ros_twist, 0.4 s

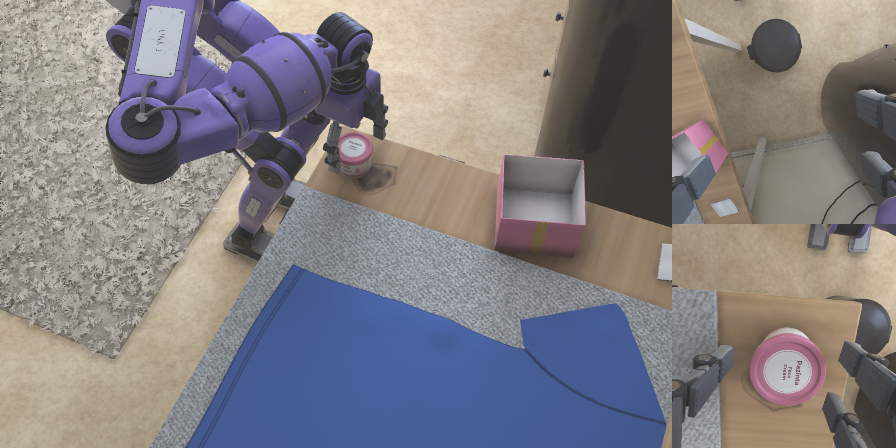R 383 -245 53, 0 0 -100, 14 99 0, 94. L 613 54 328, 0 0 -100, 0 100 0, 128. Camera 796 -1045 1141, -28 49 -83, 91 42 -6

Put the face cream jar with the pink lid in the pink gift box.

right_twist: {linear: {x: -0.002, y: 0.000, z: -0.009}, angular: {x: 0.00, y: 0.00, z: 0.00}}
right_gripper: {position: 0.054}
left_twist: {linear: {x: 0.000, y: 0.000, z: 0.000}, angular: {x: 0.00, y: 0.00, z: 0.00}}
left_gripper: {position: 0.128}
